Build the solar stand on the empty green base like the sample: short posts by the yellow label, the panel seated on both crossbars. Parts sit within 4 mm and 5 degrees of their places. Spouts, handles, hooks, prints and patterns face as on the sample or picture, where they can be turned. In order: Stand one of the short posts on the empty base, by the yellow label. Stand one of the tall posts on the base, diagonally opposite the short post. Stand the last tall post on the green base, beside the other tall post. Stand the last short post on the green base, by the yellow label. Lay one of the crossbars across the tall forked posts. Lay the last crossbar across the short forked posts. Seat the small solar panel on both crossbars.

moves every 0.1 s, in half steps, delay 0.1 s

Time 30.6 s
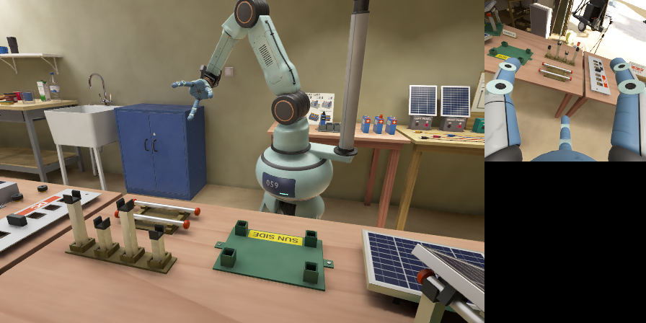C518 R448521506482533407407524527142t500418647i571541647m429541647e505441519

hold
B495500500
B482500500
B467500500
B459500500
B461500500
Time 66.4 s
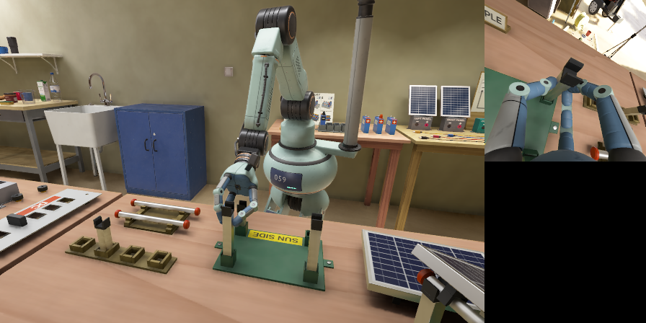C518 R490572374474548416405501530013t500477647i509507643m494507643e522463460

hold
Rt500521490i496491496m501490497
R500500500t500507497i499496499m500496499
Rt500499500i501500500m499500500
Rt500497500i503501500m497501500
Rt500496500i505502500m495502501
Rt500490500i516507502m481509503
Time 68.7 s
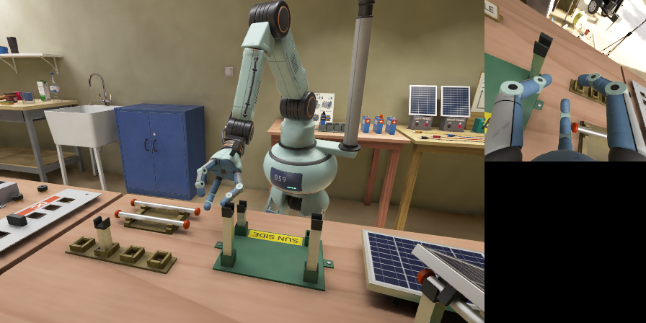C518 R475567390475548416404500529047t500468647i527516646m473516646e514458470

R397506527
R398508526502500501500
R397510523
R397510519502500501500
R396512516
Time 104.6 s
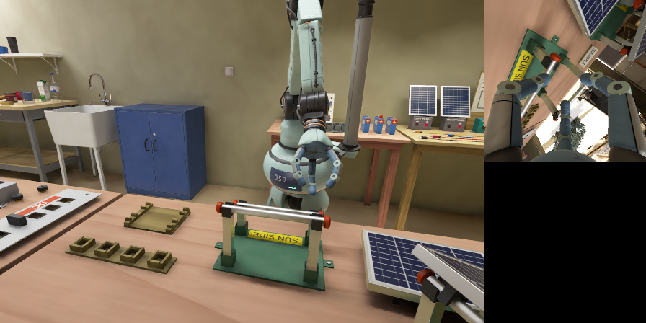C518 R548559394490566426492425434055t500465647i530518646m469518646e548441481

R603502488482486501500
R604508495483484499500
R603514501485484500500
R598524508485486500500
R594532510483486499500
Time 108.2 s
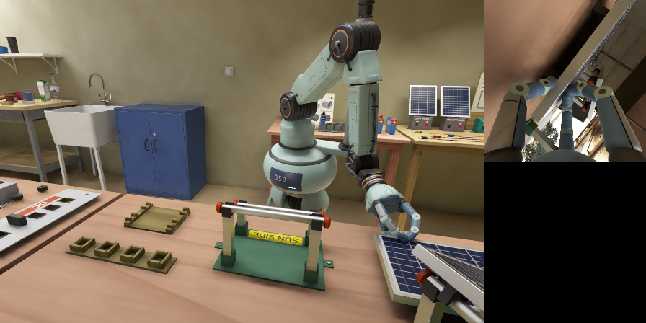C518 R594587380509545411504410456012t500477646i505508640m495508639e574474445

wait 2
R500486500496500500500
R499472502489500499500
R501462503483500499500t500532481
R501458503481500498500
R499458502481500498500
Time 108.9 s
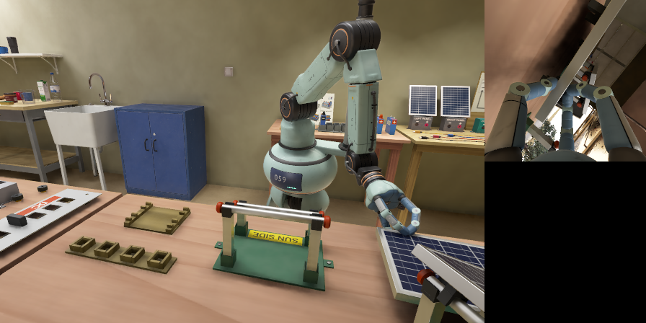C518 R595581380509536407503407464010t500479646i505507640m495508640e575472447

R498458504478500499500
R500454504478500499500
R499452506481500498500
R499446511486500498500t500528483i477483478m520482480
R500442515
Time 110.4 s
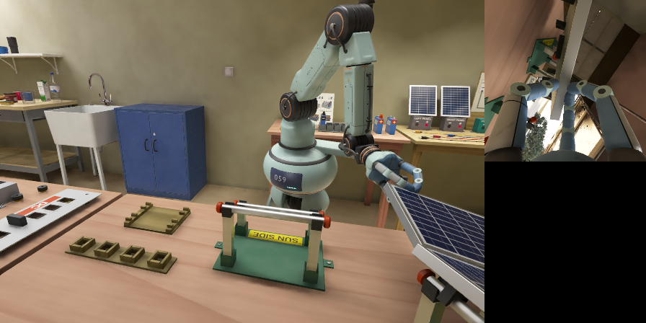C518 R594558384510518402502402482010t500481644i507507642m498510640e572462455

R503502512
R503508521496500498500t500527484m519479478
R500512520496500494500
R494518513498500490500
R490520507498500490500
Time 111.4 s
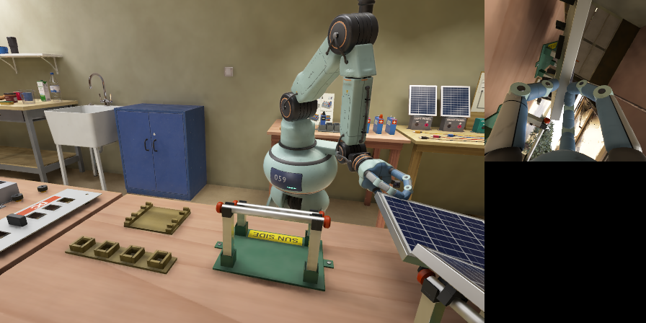C518 R592566389512517402491402482010t500481644i507507642m498510640e573470448

R492518503496500489500t500527485m518478478
R490518502498500490500
R489518504498500490500
R489518504498500490500
R490518502498502490500
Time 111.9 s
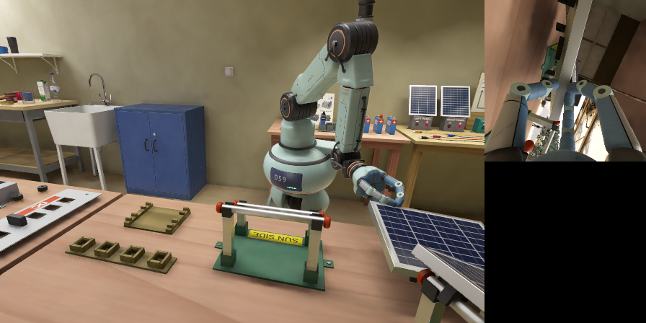C518 R589571390513516402483403482010t500481645i507507642m497509640e572476444

R492518503496500489500
R491518505496500489500
R489518504498500490500
R491520505498500490500
R493524506
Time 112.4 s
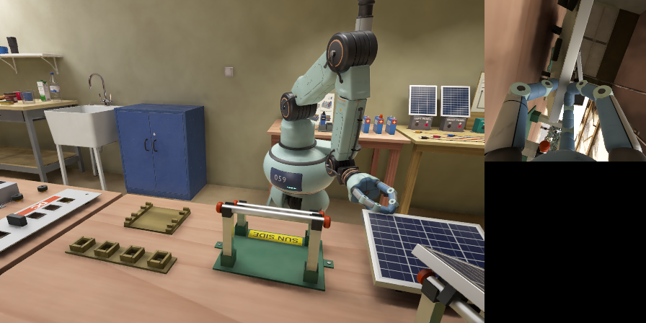C518 R587576390514515402475405482010t500481645i507507642m497509640e570482440

R496524505
R497522505
R499520506
R501520507500500500500m518483482
hold
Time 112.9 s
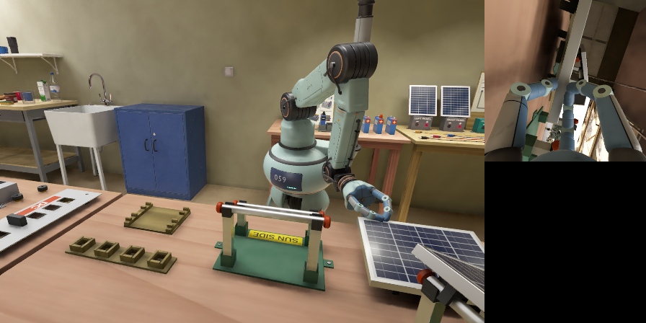C518 R586583392514514402473405483009t500480646i508506642m498508639e571490436

R500504500500500500500
R500500500i475484478
R500500500502500501500
hold
Rt500529483
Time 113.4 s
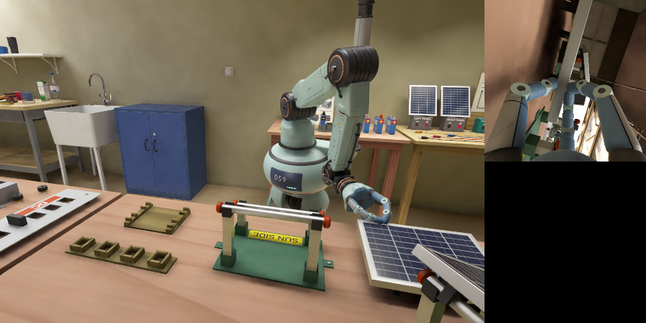C518 R586584392514514402474405482009t500479646i508506642m498508639e571490436

Rt500527485i478486481m516484484
R500500500503502499500t500522489i483489487m510488490
R500502500507502499500t500518492i487491491m506490494
R500502500t500516493i490493493m504491496
R500504500504500500500t500514494i492494495m502493498
R500504500506500501500t500513495i493495496m500494499
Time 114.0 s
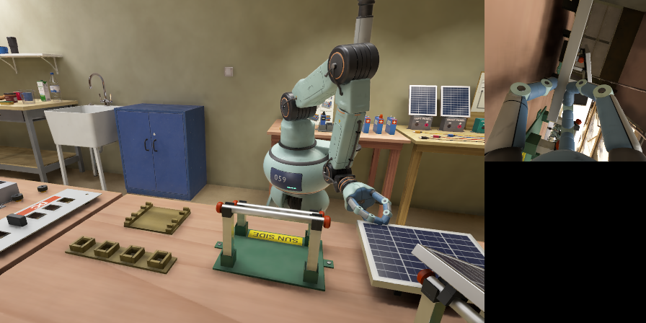C518 R586584392513517402474406480010t500479646i508505642m498508640e572488437

Rt500512495i494496497m499494499
R502500501504500502500i495497497m499495499
R502502501504500502500t500512495i496497497m498495499
R500502500504498500500i496497498m498495500
R499502502504498500500t500511495
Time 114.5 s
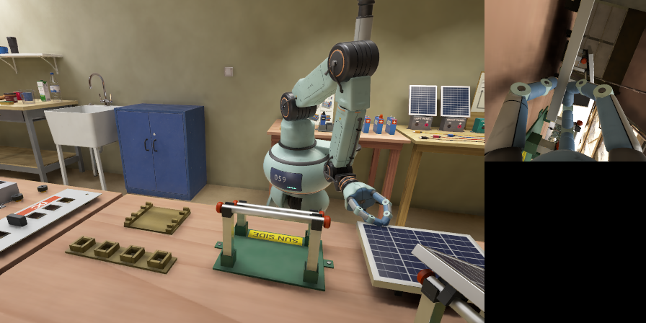C518 R586585393513521403475406476011t500478647i508506642m496508640e571486438

R499502502504500500500i497497498m498495500
R500502500504500500500t500511496
R502502501504500502500
R500502500504500502500
R500502500504500500500m498496500
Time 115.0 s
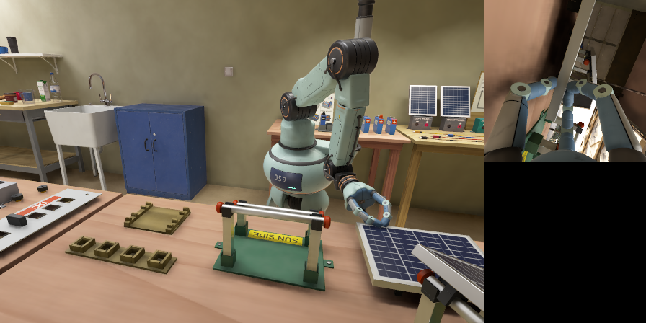C518 R586586393513525404477407473012t500478647i509506642m496508640e571485438

R500502500504500500500
R500500500504500500500
R500500500504500500500
R501502503506500501500
Rm497496501
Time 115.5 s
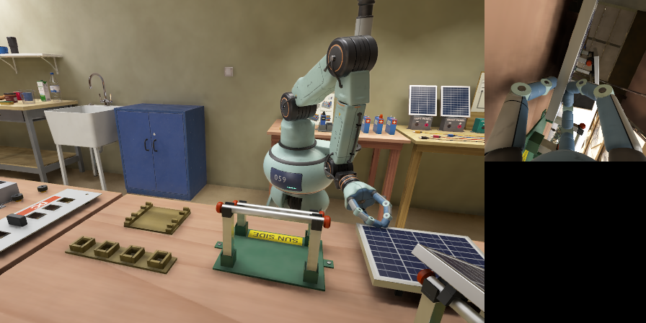C518 R586586393513528405477408469012t500477648i509506642m496508640e571483439

R500502500504500502500
R500502500504500502500
R500500500504500500500
R500500500506500501500
R500502500
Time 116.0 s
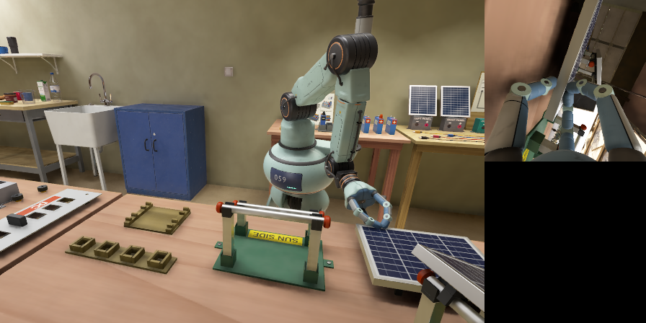C518 R586587393513532406478409466012t500477648i509506642m496508640e571481440

R500502500504500500500t500512494i498497499
R500502500504500500500
R500500500504500500500
R500500500504498500500
R500500500504498500500
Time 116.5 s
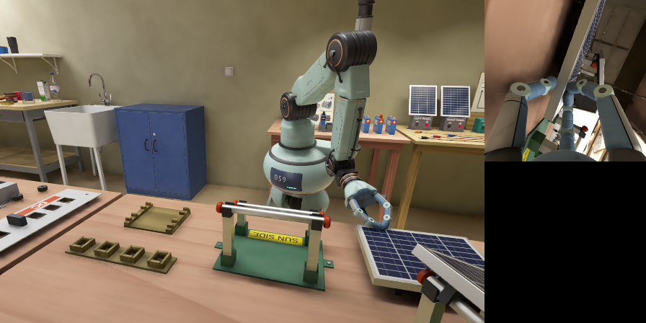C518 R586587393513535407479410463013t500477647i509506642m495509640e570480441

R500502500504500500500
R500502500504500500500
R500500500505500503500
hold
R502500501504500500500
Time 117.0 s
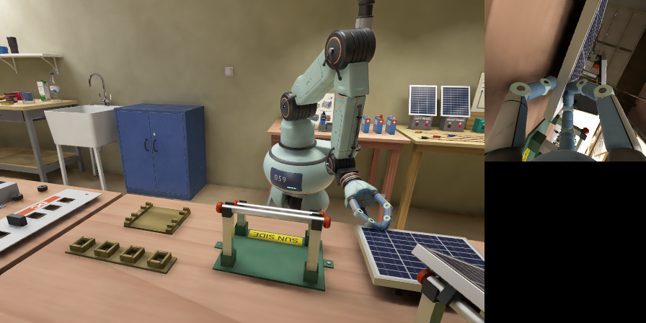C518 R586588393513538408480411460013t500477647i509506642m495509640e570478442

R500502500504500500500
R500502500506500501500
hold
R500502500504500500500
R500502500504500500500
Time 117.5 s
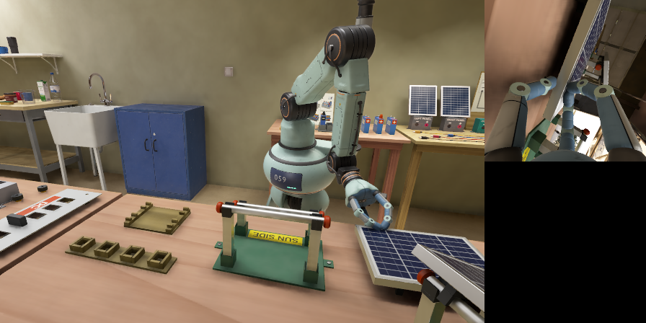C518 R586588393512540409480412458014t500477647i509507642m495509640e570476443

R500502500506500501500m497494501
hold
R500504500506498501500
Rt500510496i499496499m498497501
Rt500503499i500498500m499498501
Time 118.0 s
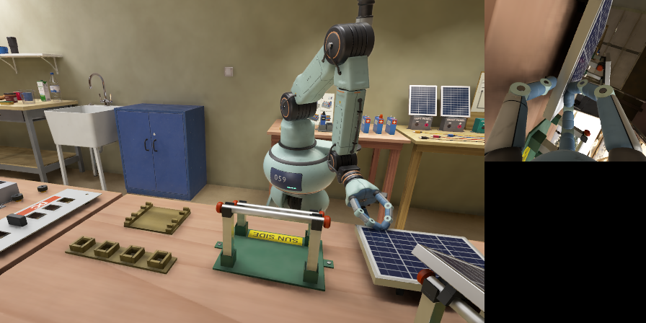C518 R586588393513543411481413455015t500477647i509508642m495510641e569475444

Rt500499500i501500500m499500500
Rt500496500i503501500m497501500
Rt500494500i504501500m495501500
R500502500t500492500i514506503m483505504
Rt500495499i515506503m479507505
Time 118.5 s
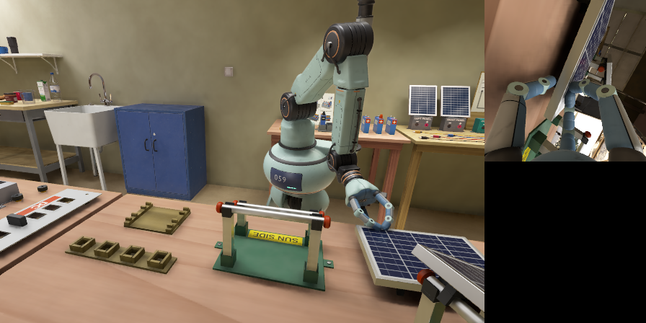C518 R586589393513544411481413454023t500472647i512510643m493513640e569475444

Rt500498499m477507505
Ri506502501m481504504
Rt500501500i502501501m485500503
Ri501500501m490496502
R500500500m494493501
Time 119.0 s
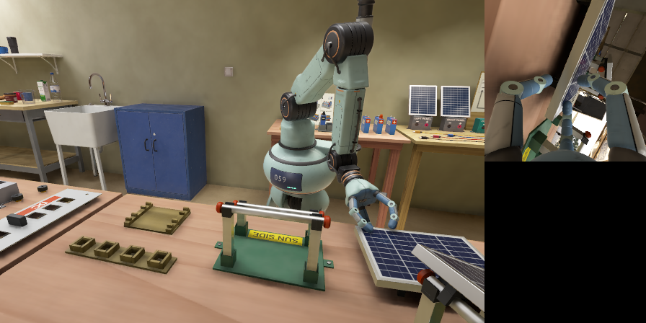C518 R586589393513544411481413454052t500469647i526515646m467523647e569475444

R499500502m496492500
R501500503m498491500
R500500504m500490500
R500498509m502489499
R502498514t500495500i504502500m500491499
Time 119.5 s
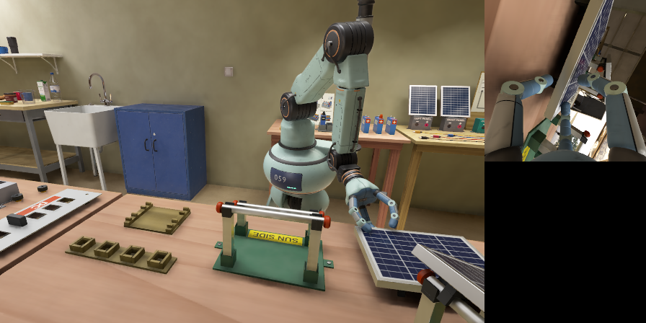C518 R586588394513544411481413454052t500469647i527515647m465520648e569474444

R504494524500502500500m500492498
R505488531501500503500m501493498
R505474522500500509500t500499500
R504460506500498515500m503502500
R504452495500498520500m503505500
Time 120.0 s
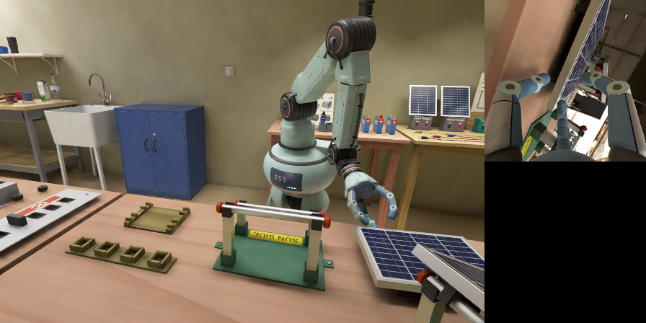C518 R587583399511545411486412454055t500465647i530517647m466512646e572468449

R505450494499498522500m502505500
R505458494498498519500m501503500
R503468495500498515500
R502484496500500509500
R501494498
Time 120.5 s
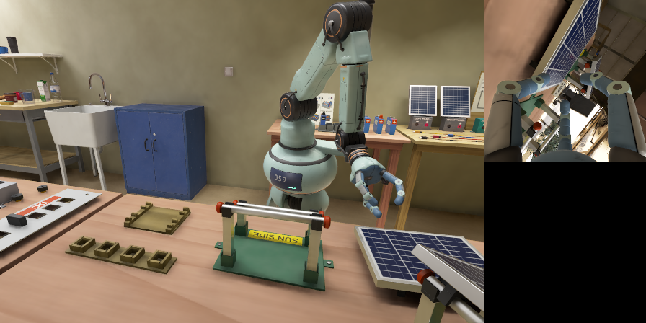C518 R588572398505545411501411455054t500465647i530517647m469517646e571458458

hold
hold
B496500500
B484500500
B468500500
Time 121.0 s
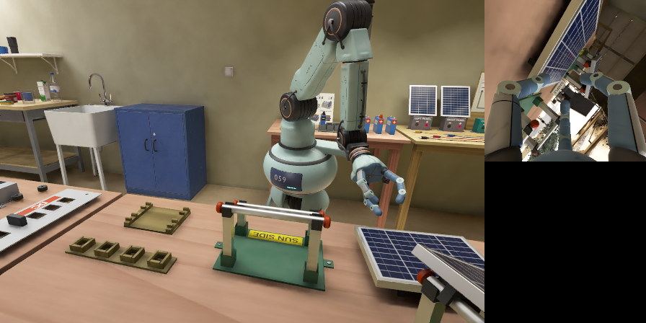C518 R589572398504545411501411455054t500465647i530517647m469517646e573458460

B458500500
B457500500
B468500500
B485500500
hold
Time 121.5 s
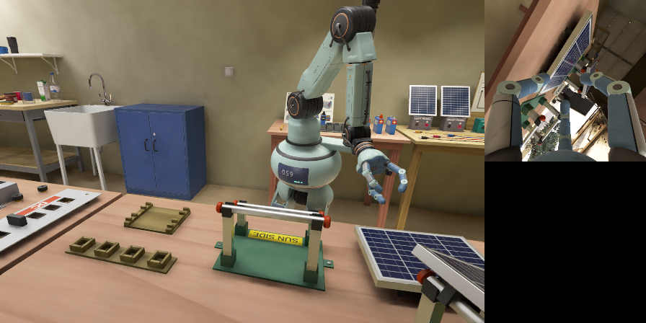C518 R600572415504545411502411455054t500465647i530517647m469517646e583458475

hold
hold
hold
hold
hold
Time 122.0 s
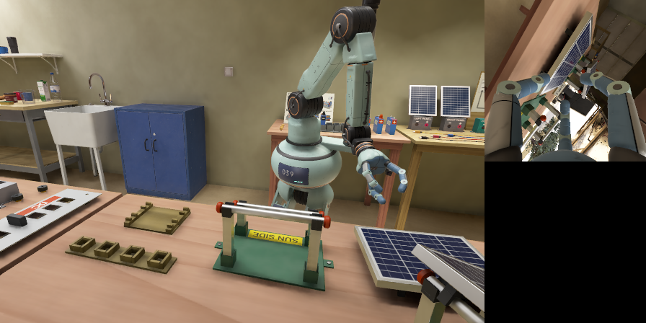C518 R599572414504545411502411455054t500465647i530517647m469517646e583458475

R500512487
R499524473
R498534462500502500500
R499538455
R499540453499502502500
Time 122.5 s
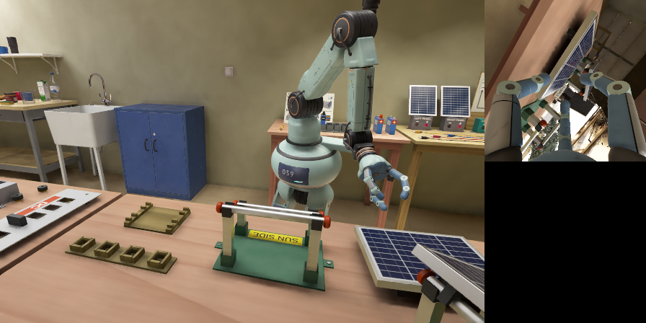C518 R599578408503545411501411455054t500465647i530517647m469517646e583465468

R499538453
R499534453
R498526451
R499516449
R500506452
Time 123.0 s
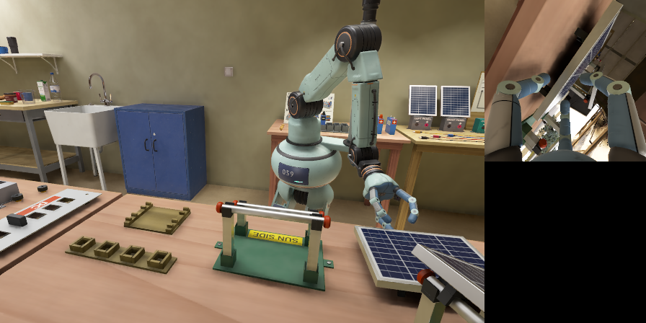C518 R599587394502545411502411455054t500465647i530517647m469517646e583474461

R500500462498502499500
R500498471
R500500485500500500500
hold
hold
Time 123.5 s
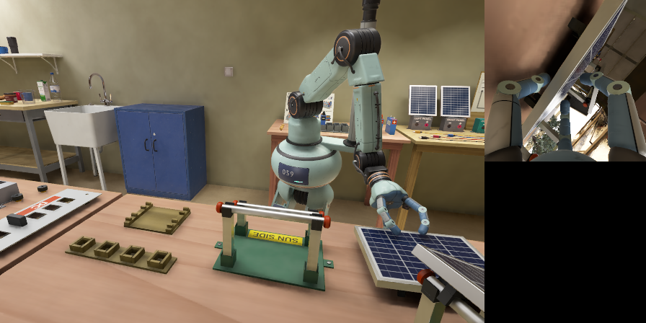C518 R599587387502544410501410456054t500465647i530517647m469517646e582476460

Rt500506500i495497500m505498500
Rt500512500i490494500m510495500
Rt500512500i490494500m510494500
Rt500509500i489494500m510494500
Rt500498499i489494500m510494500
R500498500t500503499i498499499m503498500
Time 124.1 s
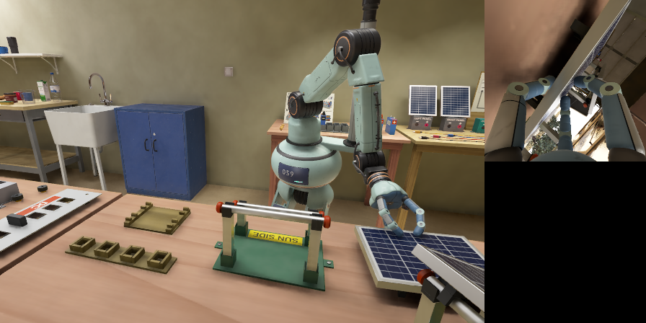C518 R599587387502544410501410456029t500475647i519511647m481511647e582476460

Rt500516493i487492491m512493492
Rt500529486i476486480m524486481
Rt500534480i469481473m531481473
Ri478482479m522483479
Rt500533481i479482481m521483481
